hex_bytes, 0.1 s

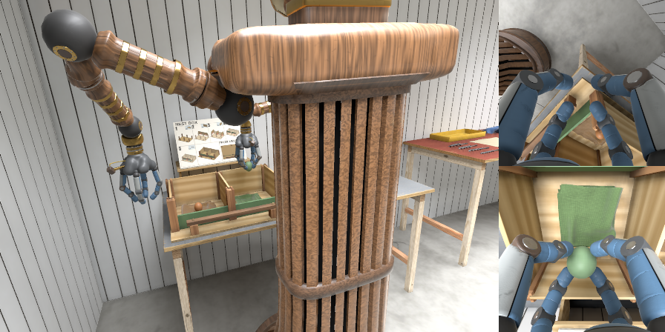R -35 443 1450, 0 100 0, -89 0 46, 40, tips 0 -30 178, 30 0 178, 0 29 178, -30 0 178. L -450 414 1015, 0 100 0, -98 0 -21, 44, tips 0 32 179, 31 0 179, 0 -32 179, -31 0 179. Base. Camera 683, -2 30 96, 100 7 0

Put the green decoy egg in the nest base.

828808871800800800DF9800800800800800800800800800800800800800800800800800800C6C800800800800800800800800800800800800800800800
